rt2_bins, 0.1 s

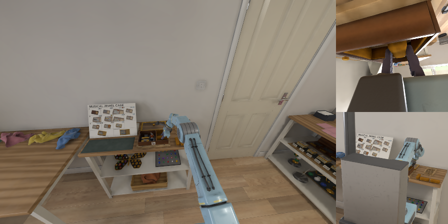R 752 154 859, 0 51 -86, -100 0 -1, 27. Base. Camera 29 176 1534, 85 -8 -52, -10 -100 0

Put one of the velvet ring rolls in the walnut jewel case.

0 128 128 126 128 128 128 192 128 128 128
